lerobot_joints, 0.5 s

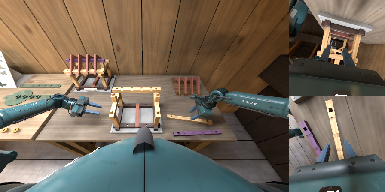R joints 72 64 -102 95 -89 53 -53, 433 -310 75, 4 25 -97, 99 -15 1, 44. L joints 55 63 -87 72 -23 69 64, 434 275 132, 0 -91 -41, 100 0 0, 38. Torso joints 473. Base. Head 0 48. Camera 108 0 619, 67 0 -74, 0 -100 0
{"right_j1.pos": 72.2, "right_j2.pos": 63.7, "right_j3.pos": -102.3, "right_j4.pos": 95.3, "right_j5.pos": -88.7, "right_j6.pos": 53.0, "right_j7.pos": -53.1, "right_grip.pos": 40, "left_j1.pos": 54.7, "left_j2.pos": 62.7, "left_j3.pos": -87.0, "left_j4.pos": 72.3, "left_j5.pos": -23.1, "left_j6.pos": 68.5, "left_j7.pos": 63.6, "left_grip.pos": 34, "t1.pos": 473.0, "forward.pos": 0.0, "left.pos": 0.0, "turn_left.pos": 0.0, "pan.pos": -0.1, "tilt.pos": 48.0}

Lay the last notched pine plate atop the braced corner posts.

{"right_j1.pos": 66.5, "right_j2.pos": 57.9, "right_j3.pos": -102.7, "right_j4.pos": 88.4, "right_j5.pos": -88.9, "right_j6.pos": 47.8, "right_j7.pos": -53.9, "right_grip.pos": 40, "left_j1.pos": 54.8, "left_j2.pos": 62.8, "left_j3.pos": -87.0, "left_j4.pos": 72.5, "left_j5.pos": -23.1, "left_j6.pos": 68.5, "left_j7.pos": 63.6, "left_grip.pos": 34, "t1.pos": 473.0, "forward.pos": 0.1, "left.pos": -0.1, "turn_left.pos": 0.0, "pan.pos": 0.0, "tilt.pos": 48.0}
